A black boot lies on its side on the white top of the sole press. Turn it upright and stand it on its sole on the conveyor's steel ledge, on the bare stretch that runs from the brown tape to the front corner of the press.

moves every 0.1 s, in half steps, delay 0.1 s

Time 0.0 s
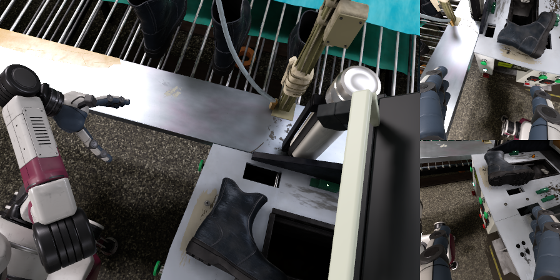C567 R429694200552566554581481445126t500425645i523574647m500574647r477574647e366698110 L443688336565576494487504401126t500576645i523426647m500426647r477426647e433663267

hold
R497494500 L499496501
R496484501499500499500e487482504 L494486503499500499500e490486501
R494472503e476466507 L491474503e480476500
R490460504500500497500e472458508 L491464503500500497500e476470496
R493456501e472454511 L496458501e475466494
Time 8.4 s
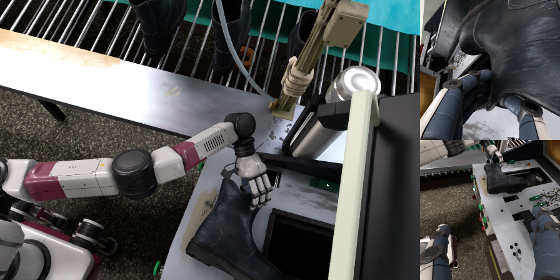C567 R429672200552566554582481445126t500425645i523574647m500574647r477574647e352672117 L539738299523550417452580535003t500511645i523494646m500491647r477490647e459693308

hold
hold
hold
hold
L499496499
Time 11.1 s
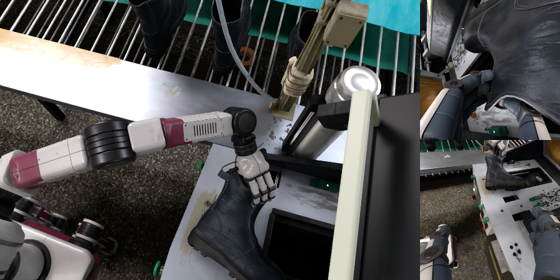C567 R429672200552566554582481445126t500425645i523574647m500574647r477574647e352672117 L539722299530565431465575555001t500511644i523497645m500492646r477489647e448664315

L503438503533500482500e471452447
L503440506533500482500
L501446504533498485500
L501454501531498483500i500507497r500523489
L501460501531498483500
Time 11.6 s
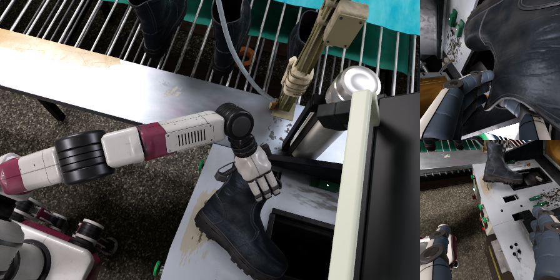C567 R429672200552566554582481445126t500425645i523574647m500574647r477574647e352672117 L540707300542577451477561576001t500511644i523497644m500492646r477489647e441652304

L501462504533500482500
L501460504533500482500
L500464503531500483500
L500466503531500483500i500511494r500519490
L500466503533500482500e474490447
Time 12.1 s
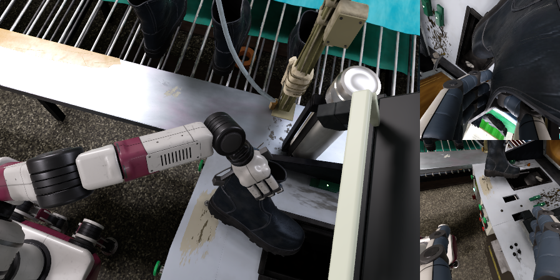C567 R429672200552566554582481445126t500425645i523574647m500574647r477574647e352672117 L541699301555580474487539591001t500510644i523494646m500492647r477492646e434645292

L500462503533500482500t500472483i500515492m500518491r500517492e476494447
L500460500531502483500
L500458500530502482500t500473484i500517491m500519490
L500458503530502482500
L500460503527500485500
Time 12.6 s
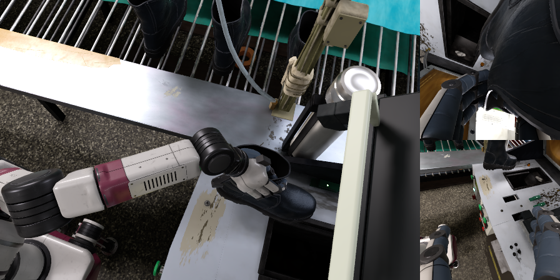C567 R429672200552566554582481445126t500425645i523574647m500574647r477574647e352672117 L542690303568573496492513599000t500509643i523492647m500491647r477493646e427643280

L499466501521500487500
L499474501516500490500t500471481i500515493m500517491r500515492
L499480501511500494500
L497488500507500496500
hold
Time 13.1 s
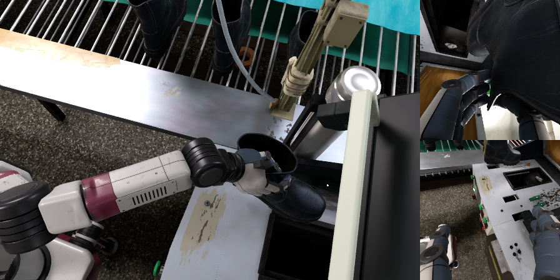C567 R429672200552566554582481445126t500425645i523574647m500574647r477574647e352672117 L543683304575566508493496600001t500510644i523493646m500492646r477493646e424643274

hold
hold
L484490507
L469488517
L449482531e465472501
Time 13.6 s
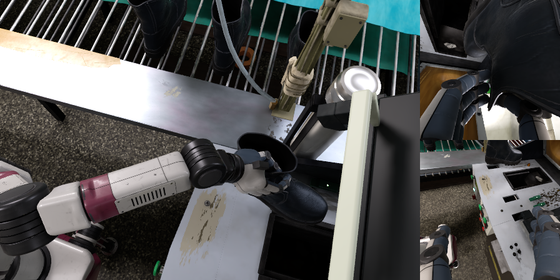C567 R430673200552566554582481445126t500425645i523574647m500574647r477574647e352672117 L542683304575566508493495600001t500510644i523493646m500492646r477493646e423642275

L432480542
L422480555
L416482563e446464514
L416484569e462484490
L419484571e478498477
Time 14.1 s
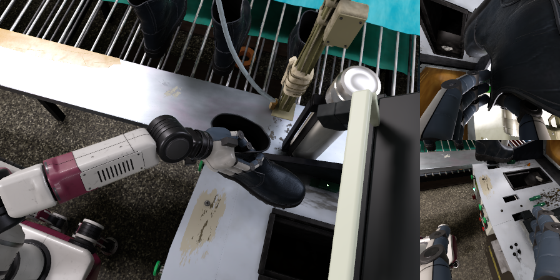C567 R429672200552566554582481445126t500425645i523574647m500574647r477574647e352672117 L525680317575565508493496600001t500510644i523493646m500492646r477493646e410632278

L422486574e489502483
L424490577501498499500e493500493
L426494579501492499500e496498499
L426498579501486499500e497498500
L429502579503482500500e503502500
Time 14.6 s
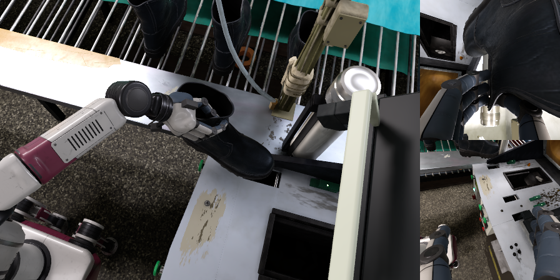C567 R429672200552566554582481445126t500425645i523574647m500574647r477574647e352672117 L505678338575565509491496600001t500510644i523493646m500492646r477493646e406631275

L429508579503478500500e518514493
L431512579501474499500e537528483
L432512576501470499500e552538479
L430516574503466500500e561546482
L427520572503466500500e567552488
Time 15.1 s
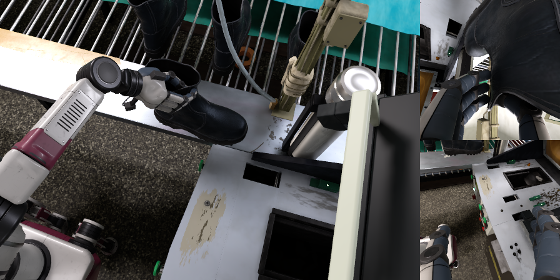C567 R429673200552566554582481445126t500425645i523574647m500574647r477574647e352672117 L487682360572565524471496596001t500510644i523493646m500492646r477493646e412636273

L427528569503474500500e565546506
L432528565501484499500e544520530
L444522549e525504534
L460518531500496500500e555540524
Re501500499 L473514518e616614526
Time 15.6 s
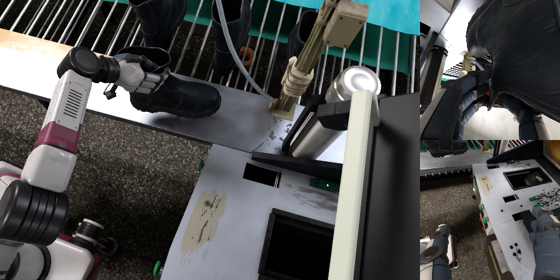C567 R429672200552566554582481445126t500425645i523574647m500574647r477574647e352672117 L469689378566565537453496588001t500510644i523493646m500492646r477493646e426643277

L481512515503500500500e626644539
L483510517e593622552
L472504520e562594560
L464516521e557606573
L467530521e550616588
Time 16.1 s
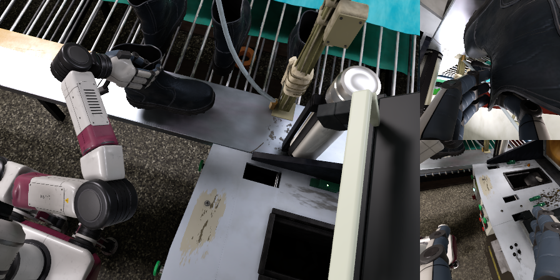C567 R429672200552566554581480445126t500425645i523574647m500574647r477574647e351672117 L463693383565566538453496588001t500510644i523493646m500492646r477494646e451672288

L470534521e535600578
L474528514503500497500e517572554
L484522504e507546527
L496522501501500501500
L503516500
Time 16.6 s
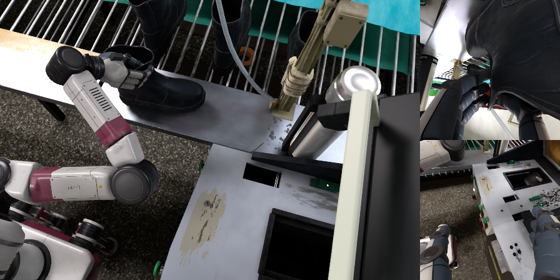C567 R429672200552566554581481445126t500425645i523574647m500574647r477574647e351672117 L457702387565565539453495588001t500510644i523493646m500492646r477493646e459695304

L503508497501500501500
L500500497
hold
hold
hold
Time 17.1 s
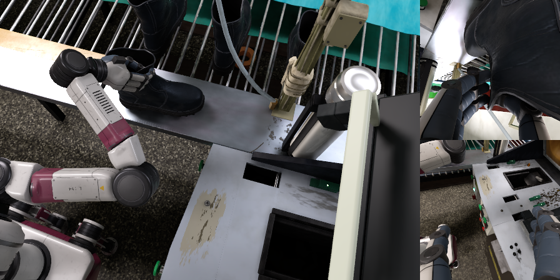C567 R429672200552566554582481445126t500425645i523574647m500574647r477574647e351672117 L457705387564566538453495588001t500510644i523493646m500492646r477493646e459697303

L499496499
hold
hold
hold
L499496499
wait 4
L500500500500500500500t500483492i500508497m500510496r500508496
Lt500498500i500501500m500501500r500501500
Lt500501500i500499500m500499500r500499500
Lt500502500i500498500m500498500r500497500
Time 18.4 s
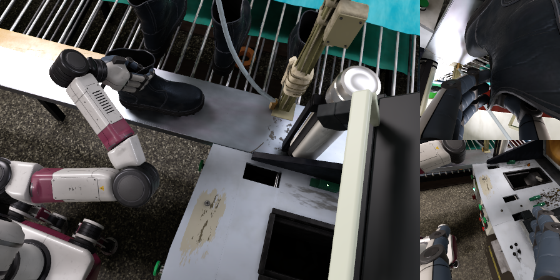C567 R429672200552566554582481445126t500425645i523574647m500574647r477574647e351672117 L457705387564567538453495588002t500511644i523492646m500491647r477493646e459697303

L501500501t500503499i500497499m500497499r500496499
Lt500507500i500492500m500492500r500491500
Lt500513500i500484500m500485499r500486500
Li500484500m500484499
Lt500508500i500487500m500487499r500492500
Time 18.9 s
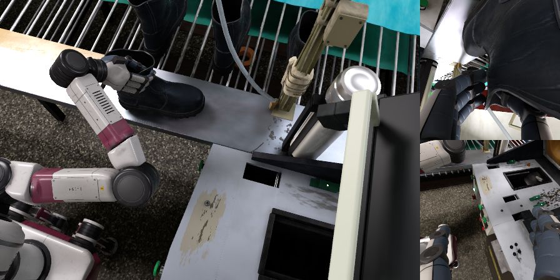C567 R429673200552566554582481445126t500425645i523574647m500574647r477574647e351672117 L457705387564566538453495588018t500518645i523483646m500482647r477484646e459697303

Li500495500m500495500
L500498500t500508500i500496500m500496500r500492500
L504490501t500508500i500497500m500497501r500492500e499486496
L508478503r500493500e496464490
L510460501e489438480
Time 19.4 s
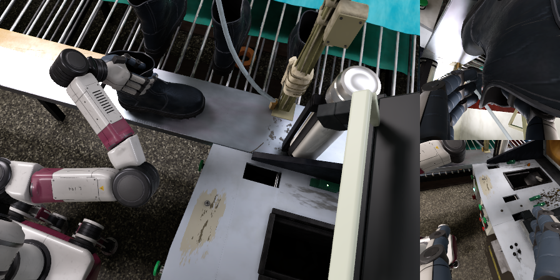C567 R429672200552566554582481445126t500425645i523574647m500574647r477574647e351672117 L458704387564566538453495588041t500529645i523470646m500470646r477472646e459696303

L513436499497496500500e482416467
L520412497493484496500e468396450
L523402495490476496500e465408450
L520410489490476496500e471436462
L517430489492482494500e476456470
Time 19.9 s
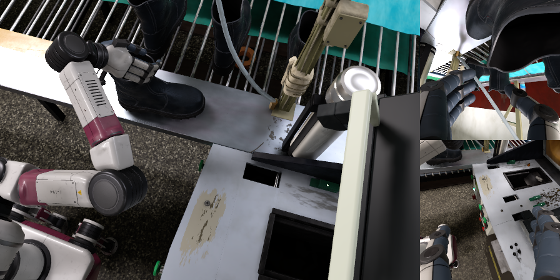C567 R429672200552566554582481445126t500425645i523574647m500574647r477574647e351672117 L462686387562567541445500583046t500533645i523469646m500469647r477469646e453674294

L511452489496488496500e479466476
L506472492e485476484
L503490494e494492491
hold
hold
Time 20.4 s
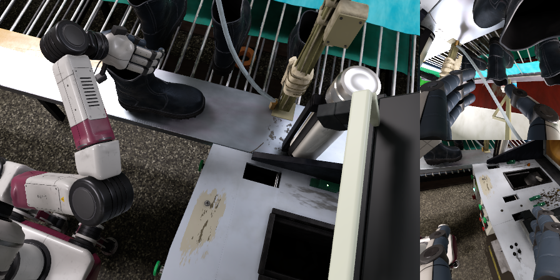C567 R429673200552566554582481445126t500425645i523574647m500574647r477574647e351672117 L465674384559568544437504578046t500533645i523469646m500469647r477469646e448666288

hold
hold
hold
L501502501
L501502501
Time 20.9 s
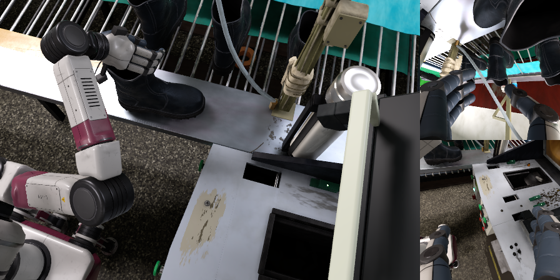C567 R429672200552566554582481445126t500425645i523574647m500574647r477574647e351672117 L465674385559567544437504578046t500533645i523469646m500469647r477469646e448667288

hold
hold
hold
hold
hold
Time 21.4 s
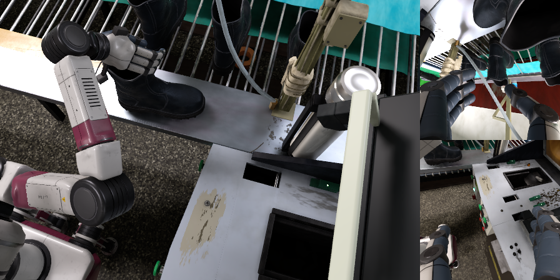C567 R429672200552566554582481445126t500425645i523574647m500574647r477574647e351672117 L465675385559567544437504578046t500533645i523469646m500469647r477469646e448667288

hold
hold
hold
hold
hold
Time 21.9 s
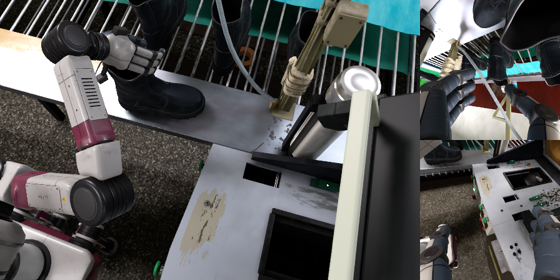C567 R429672200552566554582481445126t500425645i523574647m500574647r477574647e351672117 L465675385559567544437504578046t500533645i523469646m500469647r477469646e448667288

done
